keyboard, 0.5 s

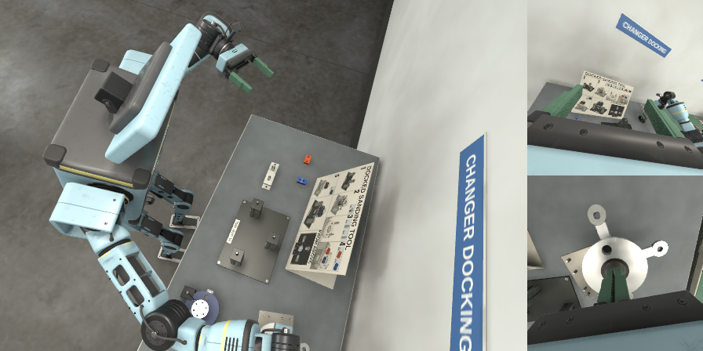R 112 995 -63, 0 100 -1, -24 -1 -97, 2. L 37 658 647, 77 21 -60, -55 -25 -79, 110. Base. Camera 1154, 7 89 45, 100 -8 0

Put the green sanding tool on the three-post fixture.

R> a2 f11 w1 z4
